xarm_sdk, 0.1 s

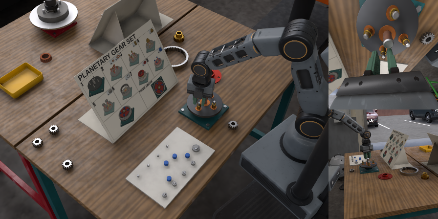R 424 183 98, 0 -1 -100, -82 -57 1, 21. Base. Camera -256 920 1189, 50 -42 -76, -63 -77 0
arm.set_servo_cartesian([424.3, 183.3, 97.8, 179.7, -0.5, -55.4])
arm.set_gripper_position(186)
base.move(0.0, 0.0, 0.0)

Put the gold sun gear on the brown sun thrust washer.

arm.set_servo_cartesian([424.3, 183.4, 123.7, 179.8, -0.5, -55.4])
